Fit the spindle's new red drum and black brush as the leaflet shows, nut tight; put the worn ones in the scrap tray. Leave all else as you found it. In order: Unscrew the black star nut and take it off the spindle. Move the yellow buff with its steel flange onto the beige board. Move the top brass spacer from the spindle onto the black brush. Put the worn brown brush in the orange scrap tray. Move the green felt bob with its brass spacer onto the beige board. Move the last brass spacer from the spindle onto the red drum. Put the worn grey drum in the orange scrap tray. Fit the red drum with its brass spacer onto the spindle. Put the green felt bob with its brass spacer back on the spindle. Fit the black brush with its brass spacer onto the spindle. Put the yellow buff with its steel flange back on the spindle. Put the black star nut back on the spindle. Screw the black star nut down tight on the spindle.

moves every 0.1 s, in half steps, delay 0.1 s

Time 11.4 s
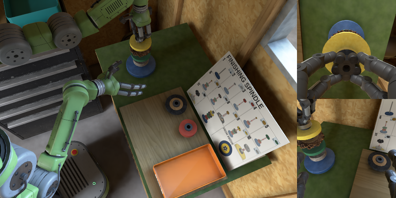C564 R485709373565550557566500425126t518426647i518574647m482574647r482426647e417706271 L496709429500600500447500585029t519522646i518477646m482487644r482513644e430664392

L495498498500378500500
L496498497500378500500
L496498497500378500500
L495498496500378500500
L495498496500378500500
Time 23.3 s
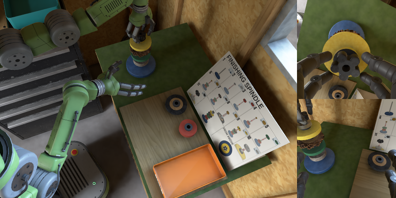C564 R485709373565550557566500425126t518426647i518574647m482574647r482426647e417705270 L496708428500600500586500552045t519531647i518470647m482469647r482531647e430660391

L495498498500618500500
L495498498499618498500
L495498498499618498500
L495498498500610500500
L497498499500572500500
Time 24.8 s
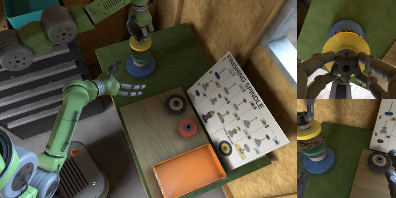C564 R485709373565550557566500425126t518426647i518574647m482574647r482426647e417705270 L496708428500600500575500434032t519523647i518475647m482477647r482522647e429655391

Lt500488495i500518493m500516494r500484494
L496498497500494500500t500484494i500524491m500521492r500479492
L496498497500454500500t500484494i500524491m500514495r500486495
L496496497502410499500t500487496i500519494m500503499r500497499
L498496497502388499500t500486496m500504500
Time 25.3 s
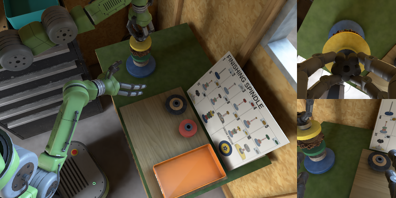C564 R486709373565550557566500425126t518426647i518574647m482574647r482426647e417705270 L496708428500600500587500451029t519522646i518477646m482486643r482512643e429656391

L498498497500384500500t500485495i500521492m500506498r500495498
L499498498500382500500t499484494i500523491m500508497r500493497
L497498499500380500500t499485495i500521492r500493498
L496498497500380500500t499486495i500520493m500506498r500495498
L497498499500382500500i500519493m500505498r500496499
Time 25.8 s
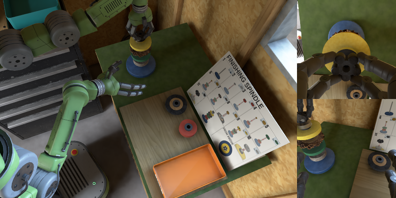C564 R485709373565550557566500425126t518426647i518574647m482574647r482426647e417705270 L496708428500600500580500559029t518522646i518477646m482486644r482513644e430662391

L497498499500382500500t500487496i500518494m500504499
L496498497500382500500r500497499
L496498497500382500500m500504499r500498500
L497498499500382500500t500488496i500517494m500503499
L497498499500382500500m500502500r500498500
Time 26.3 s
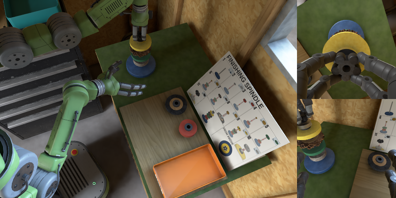C564 R485709373565550557566500425126t518426647i518574647m482574647r482426647e417705270 L496708429500600500489500599029t519523647i518477646m482486644r482513644e430664392

L496498497498382501500i500516495r500499500
L496498497498382501500t500489496m500501500
L496498497500382500500i500515495r500499500
L496498497500382500500i500514495m500499500r500501500
L495498498500382500500
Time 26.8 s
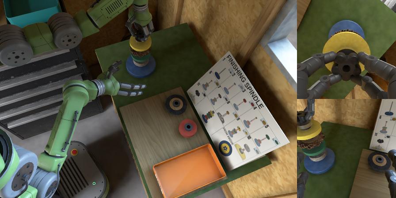C564 R485709373565550557566500425126t518426647i518574647m482574647r482426647e417705271 L496708429500600500409500541030t519523646i518477646m482485644r482514644e431664392

L495498498500382500500i500516495m500501500r500499500
L496498497500380500500t500487496i500518494m500503500r500498500
L496498497500380500500t500486495i500519493m500505499r500496499
L495498496500382500500m500504499
L495498496500382500500t500487496i500517494m500502499r500498499
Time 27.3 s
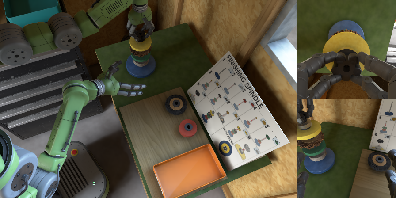C564 R485709373565550557566500425126t518426647i518574647m482574647r482426647e417705270 L495708429499600500419499441029t519523646i518477646m482486645r482513644e431665392

L495498496500390500500t500488496i500516494m500501499r500499500
L496498497502428499500i500515495r500500501
L496498497502470499500m500501500
Li500516494r500499500
hold
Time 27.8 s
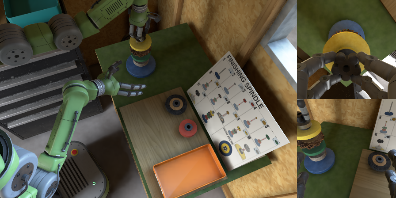C564 R485709373565550557566500425126t518426647i518574647m482574647r482426647e417705270 L495708429499600500460500408029t519523646i518477646m482485645r482514645e430666392

Lt500491497i500512496
Lt500497499i500504499m500501500
Lt500501500i500499500m500499500r500501500
Lt500501500i500499500m500498500r500502500
Lt500502500i500498500m500497500r500503500
Lt500502500i500498500m500497500r500503500
Lt500506500i500495500m500491501r500509501
Lt500507500i500494500m500485501r500517501
Lt500504500i500496500m500488501r500519501
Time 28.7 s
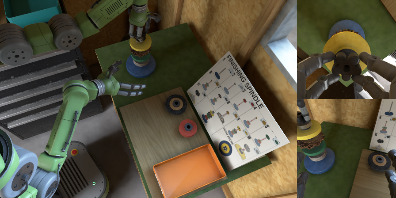C564 R485709373565550557566500425126t518426647i518574647m482574647r482426647e417705271 L495708429500600500460500408043t519530647i518471647m482477645r482522645e430666392

Lm500493501r500514501
L496498497500508500500t499499500r500503501
L496498497500546500500r500498501
L497498499499588498500r500496500
L497498499500612500500
